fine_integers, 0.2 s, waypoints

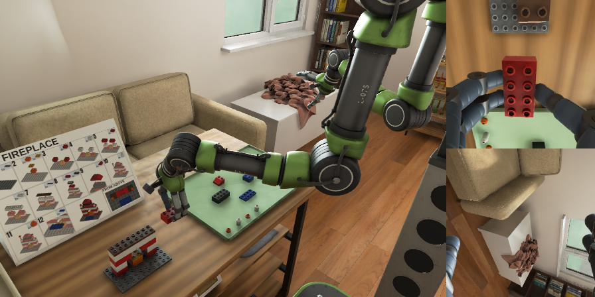R 538 -410 269, 84 -23 -50, 51 -4 86, 126, tips 0 -75 146, 12 74 147, -12 74 147. L 448 407 119, -3 0 -100, 100 -9 -3, 26, tips 0 20 144, 12 -23 146, -12 -21 146. Base. Camera -146 858 751, 58 -64 -50, -72 -69 4
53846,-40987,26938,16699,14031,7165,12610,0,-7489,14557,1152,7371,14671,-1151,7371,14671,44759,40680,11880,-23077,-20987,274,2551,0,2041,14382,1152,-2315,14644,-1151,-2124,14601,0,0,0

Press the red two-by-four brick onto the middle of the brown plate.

53824,-40975,26949,16711,14027,7167,12610,0,-7483,14560,1151,7360,14675,-1152,7360,14675,45556,47062,13568,-22796,-21015,304,1054,0,-281,13337,1152,-192,13867,-1151,-127,13899,7,-8,0
